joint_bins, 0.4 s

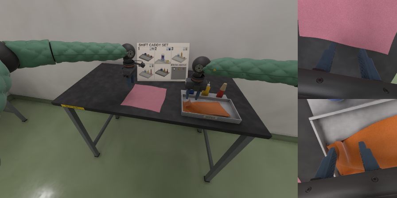R joints 99 52 -103 112 -88 82 -112, 724 -244 60, 0 0 -100, -16 -99 0, 43. L joints 102 37 -105 96 98 -81 -47, 826 147 90, 0 0 -100, -97 24 0, 43. Torso joints 593. Base. Camera 150 2 512, 77 3 -64, 3 -100 0

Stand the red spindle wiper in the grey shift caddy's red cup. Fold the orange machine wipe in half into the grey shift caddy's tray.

136 134 129 129 134 133 123 100 127 128 128 128 128 128 128 101 129 128 128 128
